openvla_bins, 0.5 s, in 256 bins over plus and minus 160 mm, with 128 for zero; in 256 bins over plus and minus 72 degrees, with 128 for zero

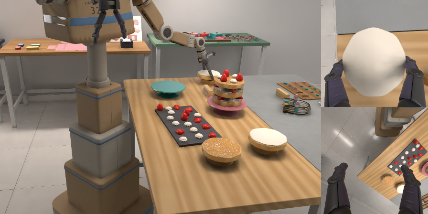R -184 -256 1130, -3 92 40, 60 -30 74, 126, tips 0 -74 146, 0 74 147. L 322 -217 2059, 35 83 44, 18 40 -90, 126, tips 0 75 145, 0 -76 144. Base. Camera 1522, 3 -92 -40

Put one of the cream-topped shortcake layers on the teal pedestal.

128 128 128 128 128 128 255 128 128 128 128 128 128 108 85 126 128 122 126 234 128 122 129 128 134 130 128 128 128
